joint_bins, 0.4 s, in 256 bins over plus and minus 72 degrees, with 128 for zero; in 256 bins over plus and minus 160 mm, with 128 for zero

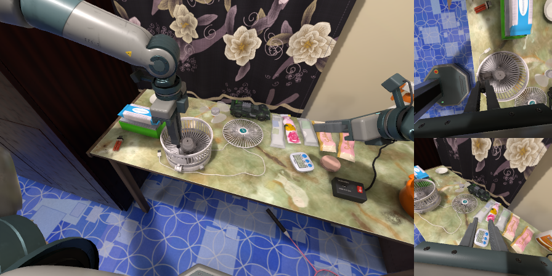R joints 79 59 -78 129 -120 59 40, 617 -187 214, 58 41 -71, 57 -82 0, 30. L joints 122 44 -129 127 -80 65 166, 481 233 167, 0 0 -100, 100 5 0, 14. Torso joints 611. Base. Head 17 48. Camera 130 23 614, 63 20 -75, 30 -95 0

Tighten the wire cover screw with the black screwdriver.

128 128 128 128 128 128 128 60 127 128 128 128 127 128 128 1 128 128 128 128 128 128
